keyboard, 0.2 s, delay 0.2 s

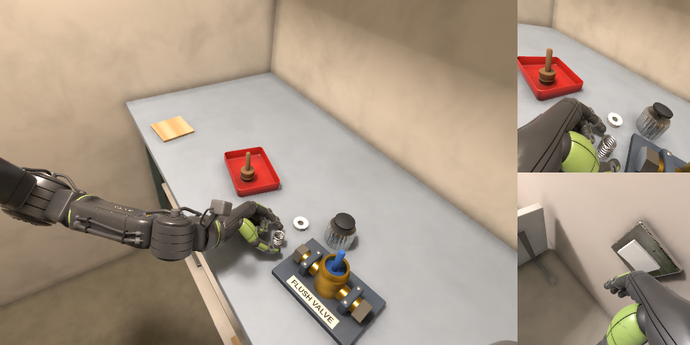R 283 147 103, 61 7 79, 78 -25 -58, 96, tips 15 -12 123, 21 106 124, 4 106 125, -13 107 122, -28 104 102. L 65 512 367, 82 56 -13, -15 0 -99, 26, tips 15 -18 124, 15 -75 125, 7 -43 74, -10 -41 66, -21 -39 59. Camera 1359, 4 67 74, 100 -6 0

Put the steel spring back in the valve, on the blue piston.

L> x21 thumb 0 -4 0 index 1 3 0
